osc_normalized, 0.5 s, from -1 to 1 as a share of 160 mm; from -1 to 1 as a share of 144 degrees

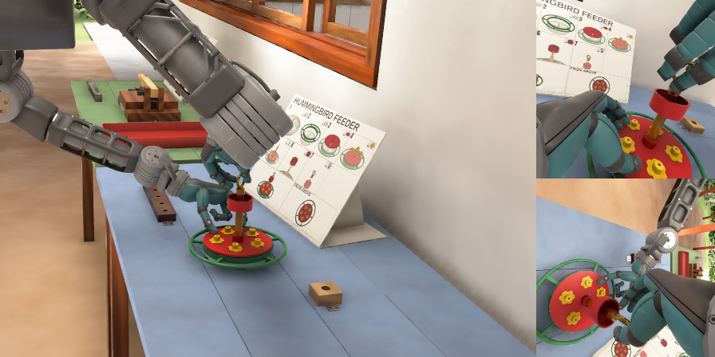R 425 -63 181, 63 -14 -77, -27 89 -38, 32, tips 16 25 124, 24 72 125, 6 71 125, -10 40 65. L 433 -16 56, 3 -78 -63, -99 4 -10, 52, tips 16 -13 125, 24 -80 125, 6 -80 126, -10 -40 66. Base. Camera -281 -1199 640, 54 78 -32, 83 -55 6

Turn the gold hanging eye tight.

[-0.008, -0.006, 0.002, -0.092, 0.110, 0.184, 0.34, 0.001, 0.004, -0.002, 0.000, -0.003, 0.002, 0.000, 0.001, 0.004, 0.001, 0.001, -0.003, 0.000, 0.000, 0.000, 0.000, 0.000, 0.000, -0.17, 0.000, 0.000, 0.000, 0.000, 0.000, 0.000, -0.006, 0.002, -0.006, 0.000, 0.000, 0.000, 0.000, 0.000, 0.000]
